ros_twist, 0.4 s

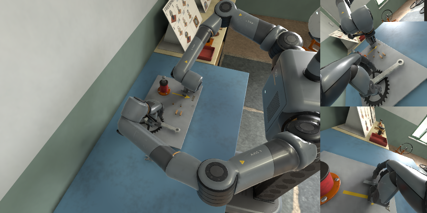R 458 -164 847, 25 -2 -97, -35 -93 -7, 9, tips 17 28 107, 26 64 109, 6 44 75, -13 40 67. L 562 91 923, 1 -1 -100, 23 97 0, 43, tips 17 -17 123, 26 -77 124, 6 -77 124, -13 -40 67. Camera 403 590 1682, 16 -59 -79, -97 -23 -3

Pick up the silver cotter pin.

right_twist: {linear: {x: 0.000, y: 0.000, z: 0.000}, angular: {x: 0.00, y: 0.00, z: 0.00}}
right_gripper: {position: 0.002}
right_thumb: {thumb_x: 0.000, thumb_y: 0.010, thumb_z: 0.000}
right_index: {index_x: 0.000, index_y: -0.014, index_z: -0.001}
right_middle: {middle_x: 0.000, middle_y: 0.000, middle_z: 0.000}
right_ring: {ring_x: 0.000, ring_y: 0.000, ring_z: 0.000}
left_twist: {linear: {x: 0.000, y: 0.000, z: 0.000}, angular: {x: 0.00, y: 0.00, z: 0.00}}
left_gripper: {position: 0.043}
left_thumb: {thumb_x: 0.000, thumb_y: 0.000, thumb_z: 0.000}
left_index: {index_x: 0.000, index_y: 0.000, index_z: 0.000}
left_middle: {middle_x: 0.000, middle_y: 0.000, middle_z: 0.000}
left_ring: {ring_x: 0.000, ring_y: 0.000, ring_z: 0.000}
